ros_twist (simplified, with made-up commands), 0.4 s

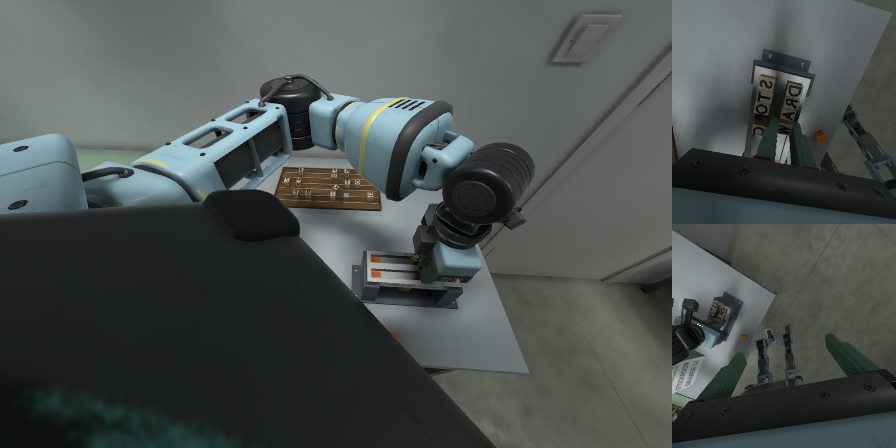R 402 -158 394, 0 0 -100, 0 -100 0, 110. L 422 95 105, 0 0 -100, -70 -72 0, 17. Base. Head 50 51. Camera 172 58 479, 41 48 -78, 76 -65 0

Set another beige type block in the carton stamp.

right_twist: {linear: {x: 0.000, y: 0.000, z: 0.000}, angular: {x: 0.00, y: 0.00, z: 0.00}}
right_gripper: {position: 0.110}
left_twist: {linear: {x: 0.005, y: -0.004, z: -0.011}, angular: {x: 0.00, y: 0.00, z: 0.00}}
left_gripper: {position: 0.000}
cmd_vel: {linear: {x: 0.000, y: 0.000}, angular: {z: 0.000}}
head: {pan: 0.00, tilt: 0.00}
